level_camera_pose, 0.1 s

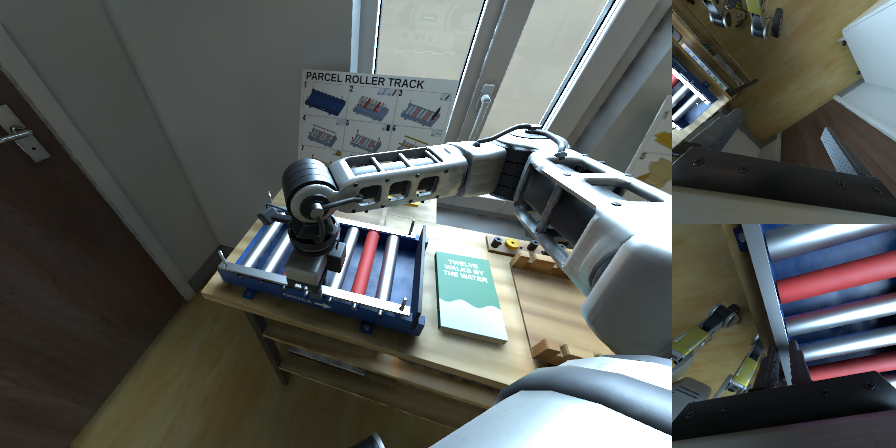R -31 387 245, 0 100 0, 29 0 96, 15. L -428 111 84, 0 100 0, -92 0 -39, 110. Base. Head -23 44. Camera 451, 0 69 72, 100 0 0
R492597311500600500529500596015 L393528271500600500408500461110 B500500500 E500500

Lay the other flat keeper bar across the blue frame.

R492598311500600500529500596006
